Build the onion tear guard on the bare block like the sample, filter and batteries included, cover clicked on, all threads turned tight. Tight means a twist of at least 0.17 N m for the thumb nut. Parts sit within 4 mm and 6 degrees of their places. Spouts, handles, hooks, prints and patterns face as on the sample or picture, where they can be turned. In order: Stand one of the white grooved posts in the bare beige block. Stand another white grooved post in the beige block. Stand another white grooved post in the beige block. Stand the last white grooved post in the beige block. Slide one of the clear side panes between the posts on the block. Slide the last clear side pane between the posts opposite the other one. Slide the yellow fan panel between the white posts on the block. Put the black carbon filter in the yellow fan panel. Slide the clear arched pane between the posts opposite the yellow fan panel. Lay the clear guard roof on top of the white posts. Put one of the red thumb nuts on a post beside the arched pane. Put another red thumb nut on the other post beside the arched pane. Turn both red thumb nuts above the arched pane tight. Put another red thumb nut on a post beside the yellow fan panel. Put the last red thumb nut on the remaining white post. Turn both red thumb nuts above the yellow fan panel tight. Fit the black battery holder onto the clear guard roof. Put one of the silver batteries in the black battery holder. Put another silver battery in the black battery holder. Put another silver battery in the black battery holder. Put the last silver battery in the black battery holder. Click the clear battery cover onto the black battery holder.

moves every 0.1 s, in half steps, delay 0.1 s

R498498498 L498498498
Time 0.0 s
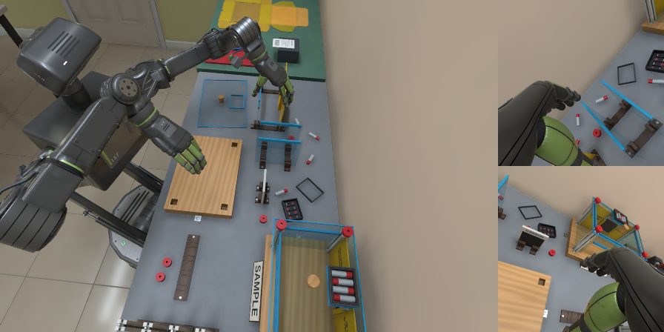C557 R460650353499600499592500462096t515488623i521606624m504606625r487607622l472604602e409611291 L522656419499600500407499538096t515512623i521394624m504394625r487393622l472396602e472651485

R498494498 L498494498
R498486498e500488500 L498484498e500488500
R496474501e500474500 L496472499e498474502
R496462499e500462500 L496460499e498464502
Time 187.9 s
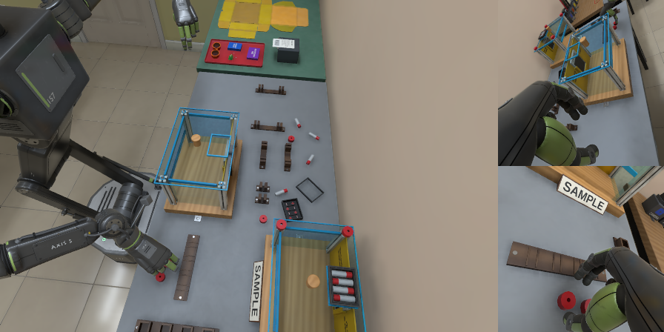C557 R440715301498600499587501451046t515516624i524577625m506577626r490540566l479539560e359635275 L444646481503600491466509593044t516482624i524424625m507424625r490460566l479461560e370614537

R498532500t500504500i500495500m500494500
R498522500t500504500i500495500m500494500
R498512500t500504500i500495500m500494500
R498504500t500504500i500495500m500494500
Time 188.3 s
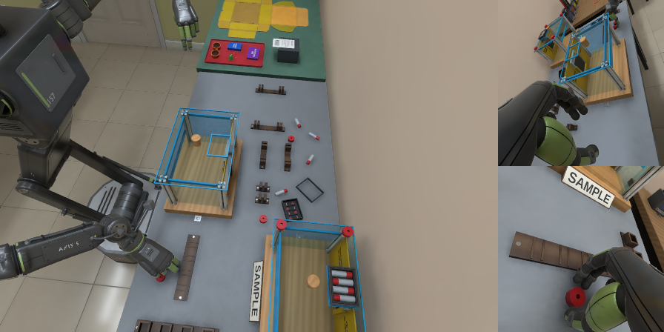C557 R440722301498600499587501451034t515521625i524571625m506569626r490540566l479539560e361638276 L444646481503600491466509593044t516482624i524424625m507424625r490460566l479461560e370614537

Rt500505500i500495500m500494500
R498502500t500505500i500495500m500494500
Rt500506500i500495500m500494500
Rt500507500i500495500m500494500
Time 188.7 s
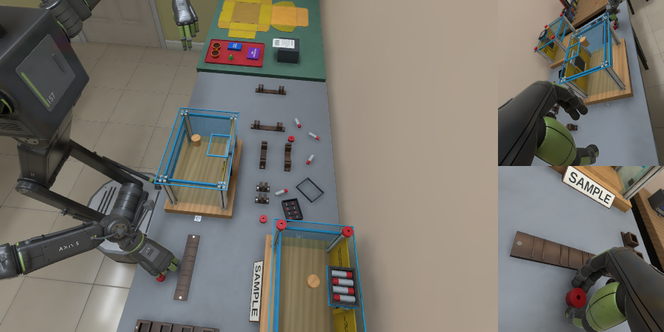C557 R440722301498600499587501451025t515524625i524564625m506562626r490540566l479539560e361639276 L444646481503600491466509593044t516482624i524424625m507424625r490460566l479461560e370614537

Rt500502499i500495500m500500499
Ri500495500
Rt500508499i499499500m500496499
Rt501514498i499497499m500493499r500500498l500500499
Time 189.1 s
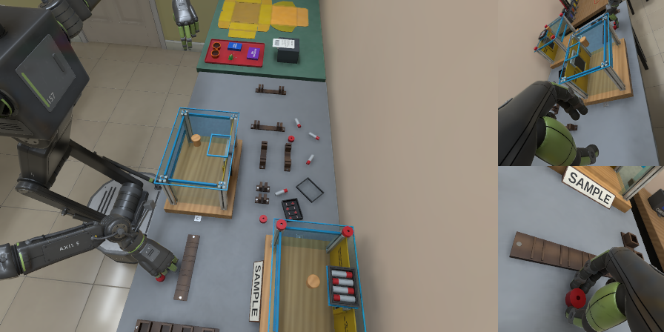C557 R441722301499600499587501451022t515523625i524560626m506562625r490540566l479539560e361639276 L444646481503600491466509593044t516482624i524424625m507424625r490460566l479461560e370614537

Rt502519496i499495498m499492498r500500497l500500497
Rt502520495i499493497m499491496r500500497
Rr500500497l501500497
Rt502518495r500500497
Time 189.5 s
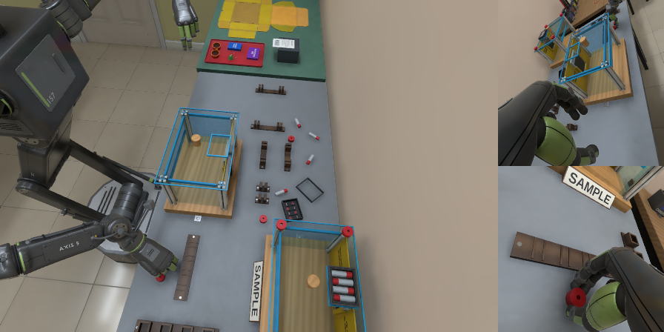C557 R441722301499600499587501451020t515526625i524560625m506561626r490540563l479539557e361639276 L444646481503600491466509593044t516482624i524424625m507424625r490460566l479461560e370614537

R498490498r500500497l501501498
R498466498500498500500r500500497l500500498
R498434500500492498500
R498408502500482500500t500517495r500501497l500500498
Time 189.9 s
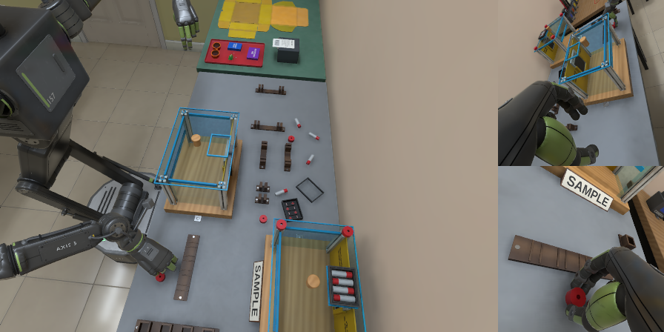C557 R441719301498600499588501452019t516526625i524561625m506561626r490540560l479540554e360637276 L444646481503600491466509593044t516482624i524424625m507424625r490460566l479461560e370614537

R498392500500474500500
R498386500500472500500
R500388502500472500500r499501499l500501499
R499390506500470500500
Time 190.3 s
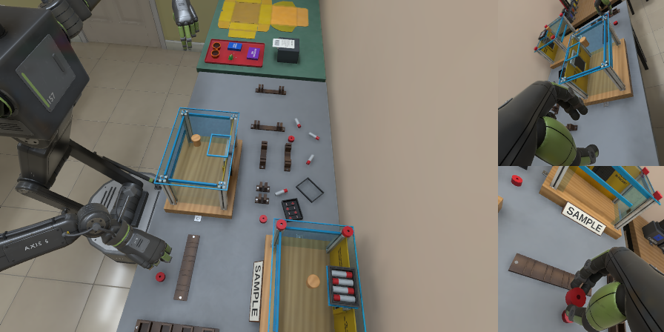C557 R441695301499600499595501469019t515526625i524561625m506561626r491541557l479540552e353627272 L444646481503600491466509593044t516482624i524424625m507424625r490460566l479461560e370614537

R500392514502468500500
R499398530502466500500t500517496m500490496r500502499l500501499
R500410549500464500500
R501426569500462500500
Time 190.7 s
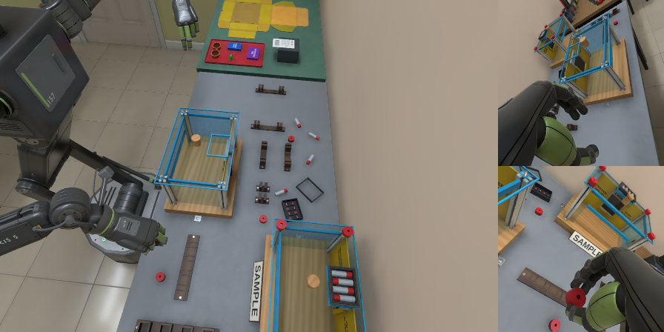C557 R441673306499600500600501493019t515526625i524560625m506561626r490542556l478542551e349621271 L444646481503600491466509593044t516482624i524424625m507424625r490460566l479461560e370614537

R502446585500462500500e540498502
R503466598500462500500e553506509
R504480604500466500500e563516512
R503494610502468500500e570518517
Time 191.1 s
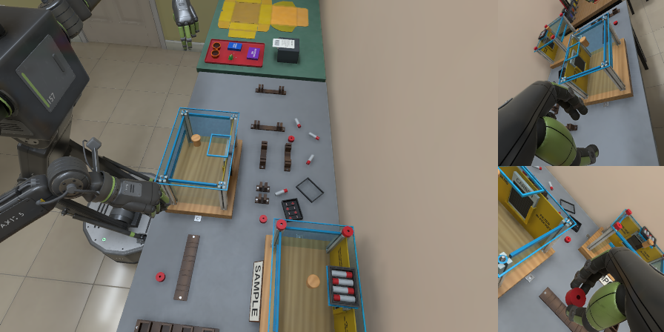C557 R442663324499600499598501521020t515526625i524560625m506561626r490543556l478542551e357621272 L444646481503600491466509593044t516482624i524424625m507424625r490460566l479461560e370614537

R503498608502470500500e577516525
R501498609500470500500e580516529
R501498609500468500500
R503498608502468500500
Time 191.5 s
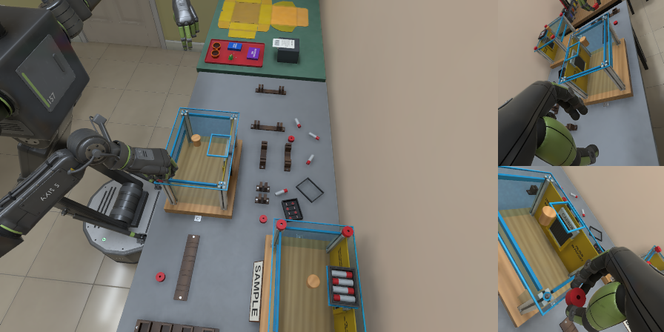C557 R443662348499600498590502543019t515526625i524560625m506561626r490543556l478542551e373625277 L444646481503600491466509593044t516482624i524424625m507424625r490460566l479461560e370614537

R503498608502470500500
R503498608500470500500
R501498608500470498500
R501498608502470498500e573504564
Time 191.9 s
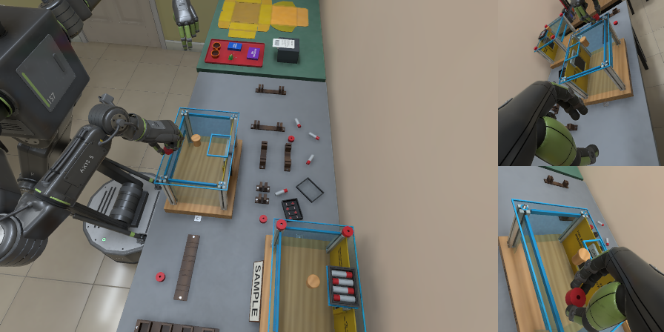C557 R444662372498600498578502563019t515526625i524560625m506561626r490543556l478542551e391629288 L444646481503600491466509593044t516482624i524424625m507424625r490460566l479461560e370614537

R501498608502470500500
R501498609502468500500
R501500608502468498500
R503502606500470498500
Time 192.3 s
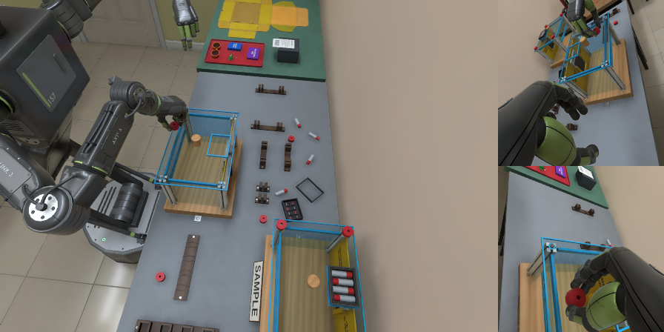C557 R445662396499600499561502579019t515526625i524560625m506561626r490543556l478542551e406630303 L444646481503600491466509593044t516482624i524424625m507424625r490460566l479461560e370615537

R502508602500470500500
R501514593502472500500
R501520571502478498500
R499524542502486498500
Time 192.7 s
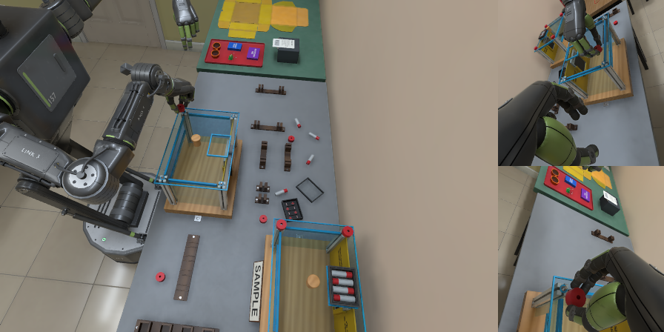C557 R446665417499600498543502590019t515526625i524560625m506561626r490543556l478542551e416631321 L444646481503600491466509593044t516482624i524424625m507424625r490460566l479461560e370614537

R497520518t500517496m500489495
hold
R498500498500500498500
hold
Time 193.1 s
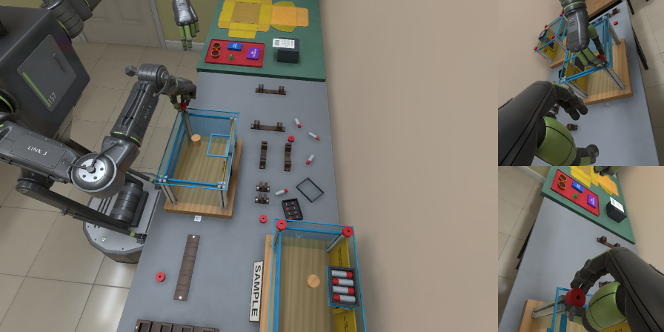C557 R446669421499600499539501592020t515526625i524560625m507560626r490543556l478542551e418634326 L444646481503600491466509593044t516482624i524424625m507424625r490460566l479461560e370614537

hold
hold
R496496497
R497496495
hold
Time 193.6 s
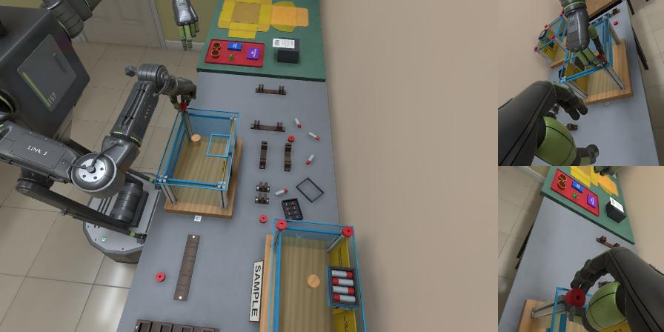C557 R446669421500600499539501592020t515526625i524560625m507560626r490543556l478542551e418634326 L444646481503600491466509593044t516482624i524424625m507424625r490460566l479461560e370614537

R497498495
R496498497
hold
hold
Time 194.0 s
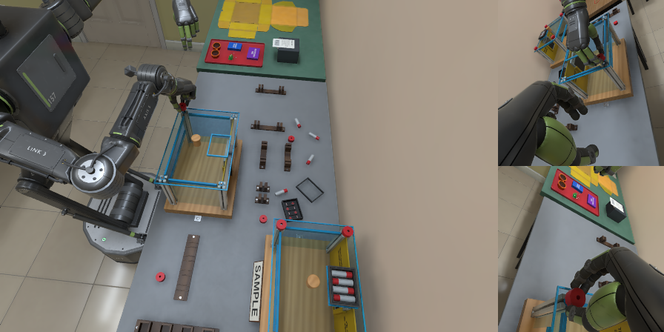C557 R446669421500600499539501592020t515526625i524560625m507560626r490543556l478542551e417634326 L444646481503600491466509593044t516482624i524424625m507424625r490460566l479461560e370614537

R498500498
R498500498498500498500i499494498
R498502498
R496502499499500496500
R496504499
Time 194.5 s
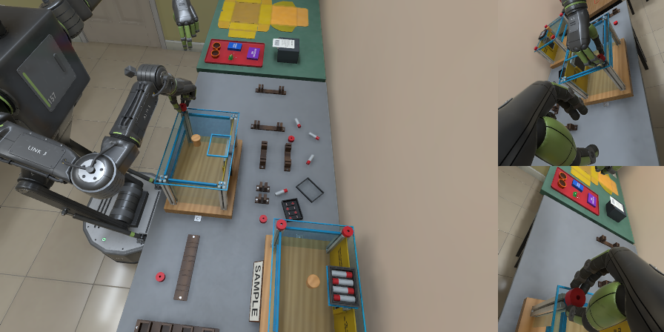C557 R446669421501600498539502592020t515526625i524560625m507560626r490543556l478542551e418634326 L444646481503600491466509593044t516482624i524424625m507424625r490460566l479461560e370614537

R498502498499500496500
R498504498
R498504498
R498506498m498489494
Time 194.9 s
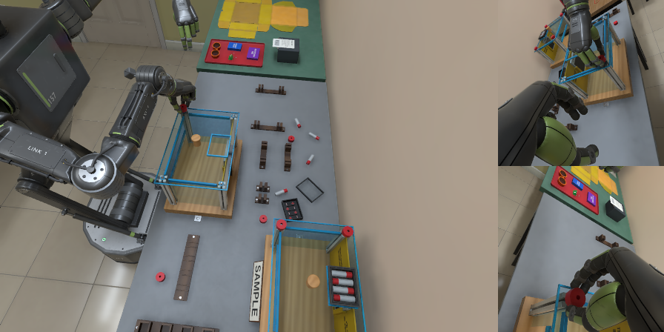C557 R446670421503600497539502592020t515526625i524560625m507560626r490543556l478542551e417634326 L444646481503600491466509593044t516482624i524424625m507424625r490460566l479461560e370614537

R498506498
R496508499
R496508499
hold
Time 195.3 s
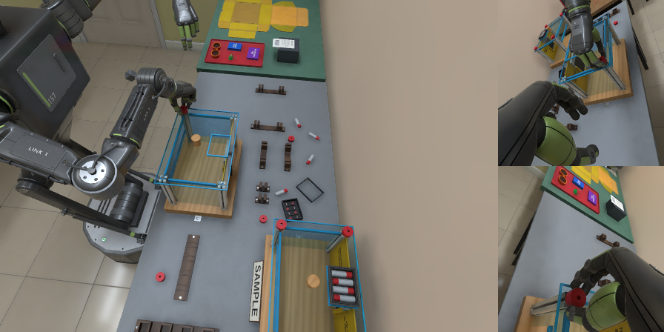C557 R446672421503600497539502592019t515525625i524560625m505560625r490543556l478542551e417635326 L444646481503600491466509593044t516482624i524424625m507424625r490460566l479461560e370614537

R498498498
hold
hold
hold
hold
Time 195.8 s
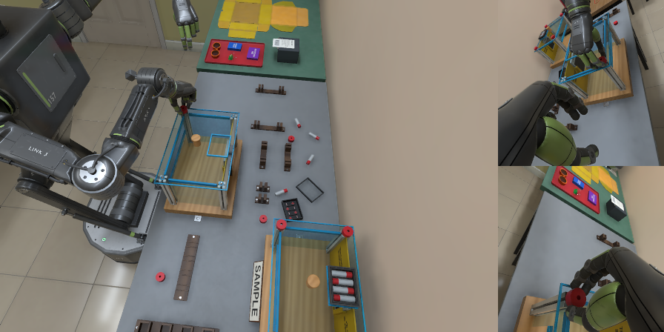C557 R446672421503600497539502592019t515525625i524560625m505560625r490543556l478542551e417635326 L444646481503600491466509593044t516482624i524424625m507424625r490460566l479461560e370614537

hold
Rt500516496i499496499m500490496
Rt500507498i499498499m500496498
R496498497t500499500i500501500m500501500
Rt500497500i500502500m500502500
Rt500496500i500504500m500504500
Rt500494500i500510500m500510500r500499502l500499501
Rt500498499r500498506l500500503
R498496500t500501499i500505500r500499504l500499504
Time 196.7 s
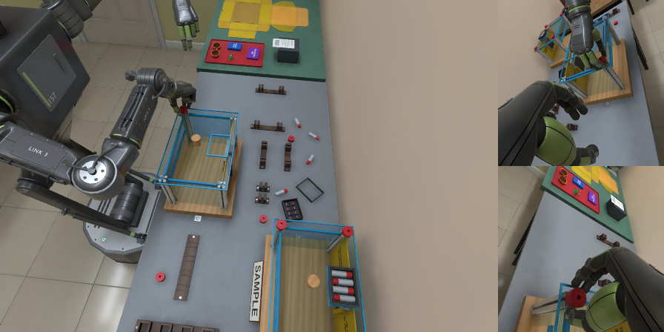C557 R446672420503600497539502592030t515521625i524566625m506566625r490543556l478542551e417635326 L444646481503600491466509593044t516482624i524424625m507424625r490460566l479461560e370614537

Rm501501500r500497504l501498506
Rr500498504
R498496498
R498494498l500500502
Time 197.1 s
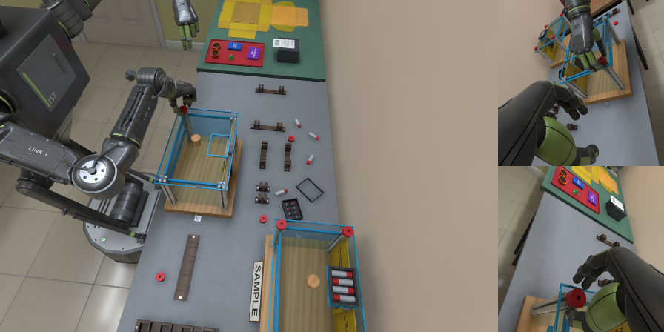C557 R446672421503600497539502592034t515522624i524571625m506571625r490539563l479539557e417635326 L444646481503600491466509593044t516482624i524424625m507424625r490460566l479461560e370614537

R498492498r500501502
hold
hold
hold
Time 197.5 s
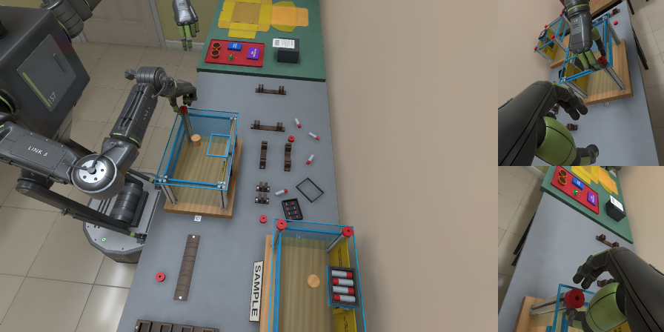C557 R446671421503600497539502592034t515522624i524571625m506571625r490540565l478539559e417635326 L444646481503600491466509593044t516482624i524424625m507424625r490460566l479461560e370614537

R496476497t500491500i500509500m500509500
R497456495t500489500i500512500m500512500
R496452477500498500500
R495460455500496500500
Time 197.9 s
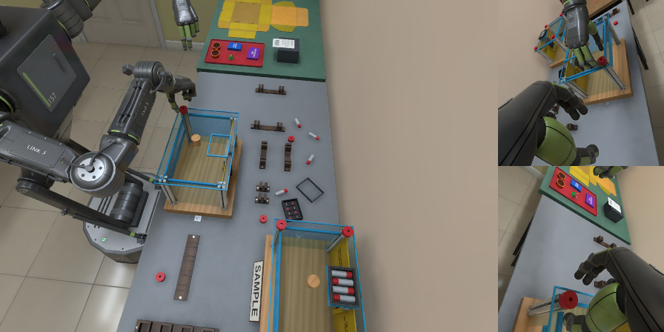C557 R446666420503600497539501592052t515513624i524580625m507581625r490540566l478539559e418633326 L444646481503600491466509593044t516482624i524424625m507424625r490460566l479461560e370614537

R494472422500494500500
R492484397500492500500
R490496385500492502500
R490502385500492502500
